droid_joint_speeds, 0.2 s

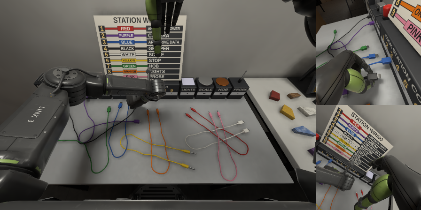R joints 118 16 -72 98 -97 106 -100, 427 0 1265, 0 0 -100, 100 0 0, 96, tips 15 -12 123, 21 106 124, 4 106 125, -13 107 122, -28 104 102. L joints 85 10 -111 79 -117 102 1, 539 120 882, 40 5 -91, 17 -99 2, 4, tips 13 -32 124, 19 -59 126, 7 -45 62, -10 -43 56, -22 -42 51. Torso joints 447. Base. Head 0 51. Camera 100 0 1409, 62 0 -78, 0 -100 0

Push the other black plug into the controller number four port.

[0.00, 0.00, 0.00, 0.00, 0.00, 0.00, 0.00, 0.00, 0.000, 0.000, 0.000, 0.000, 0.000, 0.000, 0.000, 0.000, 0.000, 0.000, 0.000, 0.000, 0.000, 0.000, 0.000, -0.04, -0.05, 0.06, -0.08, 0.10, 0.13, 0.20, 1.00, 0.000, 0.000, 0.000, 0.000, 0.000, 0.000, 0.000, 0.000, 0.000, 0.000, 0.000, 0.000, 0.000, 0.000, 0.000, 0.000, 0.000, 0.000, 0.00, 0.00, 0.00]
